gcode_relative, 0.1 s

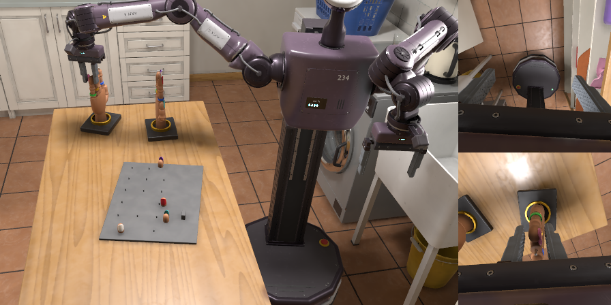R -17 -789 1093, 0 3 -100, -16 -99 -3, 28. L 538 61 1184, 0 0 -100, 0 -100 0, 110. Base. Camera 1379 -353 1829, -81 3 -59, 0 100 6

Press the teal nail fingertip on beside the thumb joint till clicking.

T1 G91 G1 X1.2 Y0.7 Z11.6
